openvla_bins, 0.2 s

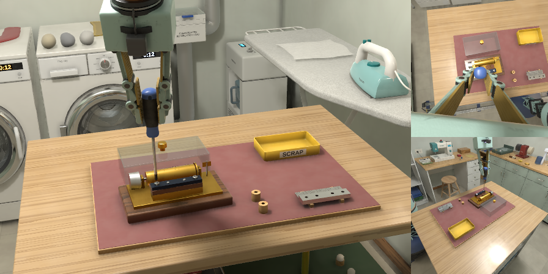R -109 -54 1108, 2 73 69, 100 1 -4, 31. Camera 652, -3 -91 -41

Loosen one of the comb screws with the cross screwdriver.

125 127 129 130 194 158 1
